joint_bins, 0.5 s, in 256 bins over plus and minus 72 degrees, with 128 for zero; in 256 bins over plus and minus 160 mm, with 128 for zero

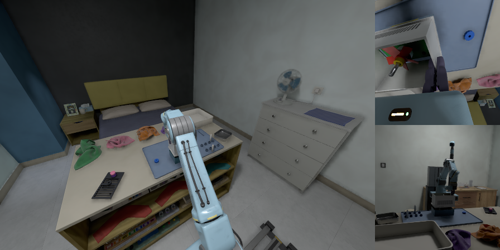R joints 8 49 -6 66 -17 78 -35, 688 -127 176, 0 0 -100, 3 100 0, 2. Torso joints 516. Base. Camera 17 138 728, 74 -44 -50, -51 -86 0

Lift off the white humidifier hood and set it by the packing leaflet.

128 123 128 112 117 156 114 0 128 128 128 128
